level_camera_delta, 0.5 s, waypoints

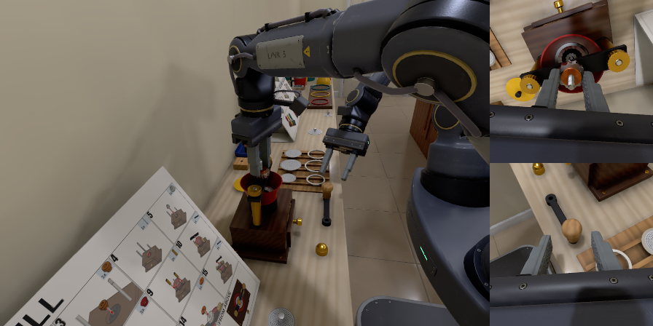R 203 415 632, -48 64 -60, -78 0 62, 50. L 5 299 506, -2 100 1, -59 0 -81, 29. Base. Camera 1285, -5 50 87, 100 9 0

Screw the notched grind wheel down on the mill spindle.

R498501501500500500500 L500497500499501498499 B500500500
